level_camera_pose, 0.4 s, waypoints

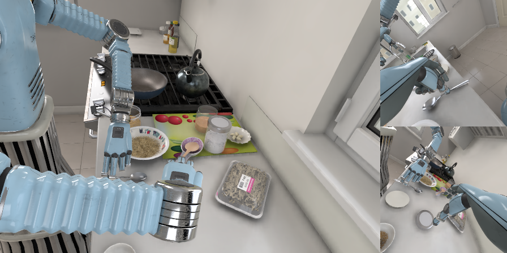R 20 472 372, 0 100 0, 10 0 100, 104, tips 22 55 131, 26 174 119, 6 176 124, -13 172 118, -28 156 103. L -171 626 578, -4 100 -1, -14 0 99, 21, tips 16 -71 128, 26 -108 127, 7 -108 127, -9 -63 72, -20 -60 62. Camera 1583, 8 58 81, 99 -14 0
R505618343500600500510500600104t500500500i500500500m500500500r500500500l500500500 L457656395496600499486500599021t500500500i500500500m500500500r500500500l500500500

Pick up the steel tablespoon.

Rr499500501 L457663395496600499485500599021t500499499l500500499
